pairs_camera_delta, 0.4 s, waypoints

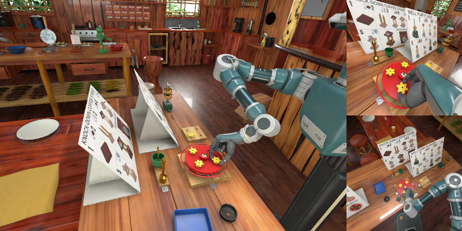R 173 171 717, -33 92 22, -72 -40 56, 16, tips 15 26 124, 15 69 125, 7 45 63, -10 42 56, -22 41 51. Base. Camera 593, 4 -85 -52

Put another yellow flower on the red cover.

position x=+0 y=-4 z=-3 rotation rx=+0.1 ry=+0.1 rz=+0.5 grip=+3 thumb thumb_x=+0 thumb_y=-2 thumb_z=+0 index index_x=+0 index_y=+2 index_z=+0 middle middle_x=+0 middle_y=+0 middle_z=+0 ring ring_x=+0 ring_y=-1 ring_z=+0 little little_x=+1 little_y=-1 little_z=+1 | base forward=+0 left=+0 turn_left=+0.0
